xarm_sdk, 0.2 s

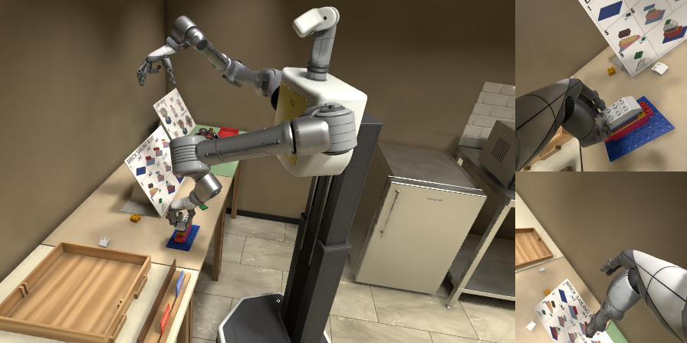R 504 -457 573, 0 0 -100, 100 0 0, 104, tips 9 -10 133, 26 112 135, 7 113 135, -11 44 73. L 439 -158 93, 1 0 -100, -92 39 -1, 25, tips 15 -28 133, 26 -69 135, 6 -70 134, -11 -47 60. Base. Camera 533 930 951, -29 -83 -48, -95 28 11
right.set_servo_cartesian([504.4, -456.5, 573.0, -179.9, -0.1, 90.0])
right.set_gripper_position(850)
right.move_thumb(8.7, -10.1, 133.0)
right.move_index(25.8, 112.2, 134.9)
right.move_middle(6.5, 112.7, 135.3)
right.move_ring(-10.9, 43.9, 73.1)
left.set_servo_cartesian([438.7, -158.1, 92.5, -179.4, 0.1, -112.8])
left.set_gripper_position(206)
left.move_thumb(15.0, -28.3, 133.3)
left.move_index(26.2, -69.3, 135.2)
left.move_middle(6.2, -69.9, 134.4)
left.move_ring(-10.8, -47.1, 60.0)
base.move(0.0, 0.0, 0.0)

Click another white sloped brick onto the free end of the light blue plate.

right.set_servo_cartesian([504.9, -457.1, 571.7, -179.9, -0.1, 89.5])
right.move_thumb(9.3, -7.5, 133.6)
right.move_index(25.8, 110.2, 135.4)
right.move_middle(6.5, 111.2, 135.4)
right.move_ring(-10.8, 43.8, 72.0)
left.set_servo_cartesian([437.8, -158.4, 86.7, -179.5, 0.2, -113.0])
left.set_gripper_position(86)
left.move_thumb(18.0, -56.8, 123.3)
left.move_index(23.8, -54.9, 130.6)
left.move_middle(5.9, -56.4, 129.4)
left.move_ring(-10.8, -46.5, 60.1)
